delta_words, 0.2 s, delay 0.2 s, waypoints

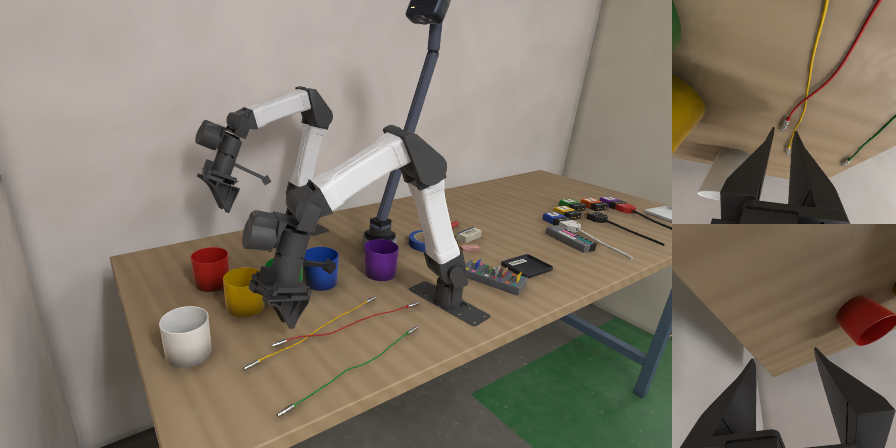R -314 460 1189, -31 88 -36, 45 -19 -87, 75. L -86 536 747, -26 94 -21, 63 0 -77, 25. Camera 583, 1 39 92, 100 -2 0

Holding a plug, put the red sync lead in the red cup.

R right 0 L left 10 down 25 near 10 tipaway 0 close 1
